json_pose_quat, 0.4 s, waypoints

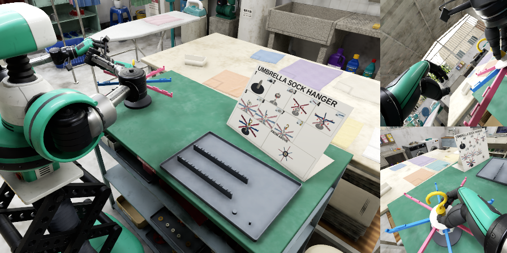R 553 139 1005, 63 24 -74, 35 -94 0, 23, tips 14 26 125, 24 65 125, 7 64 125, -10 42 56, -22 41 51. L 542 334 1073, 83 -18 -52, -42 41 -81, 18, tips 15 -30 125, 24 -63 125, 6 -63 125, -10 -40 66, -21 -39 60. Base. Camera -176 -811 1578, 61 50 -61, 63 -77 0
{"right": {"position": [0.553, 0.139, 1.005], "rotation": [0.065, -0.918, -0.164, -0.354], "gripper": 0.023, "thumb": [0.014, 0.026, 0.125], "index": [0.024, 0.065, 0.125], "middle": [0.007, 0.064, 0.125], "ring": [-0.010, 0.042, 0.056], "little": [-0.022, 0.041, 0.051]}, "left": {"position": [0.542, 0.334, 1.073], "rotation": [0.364, -0.435, 0.756, -0.326], "gripper": 0.018, "thumb": [0.015, -0.030, 0.125], "index": [0.024, -0.063, 0.125], "middle": [0.006, -0.063, 0.125], "ring": [-0.010, -0.040, 0.066], "little": [-0.021, -0.039, 0.060]}, "base": [0.000, 0.000, 0.000]}

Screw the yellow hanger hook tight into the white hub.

{"right": {"position": [0.554, 0.138, 1.004], "rotation": [0.064, -0.920, -0.162, -0.351], "gripper": 0.033, "thumb": [0.015, 0.019, 0.124], "index": [0.024, 0.072, 0.125], "middle": [0.006, 0.072, 0.125], "ring": [-0.010, 0.041, 0.058], "little": [-0.021, 0.040, 0.053]}, "left": {"little": [-0.021, -0.039, 0.059]}}
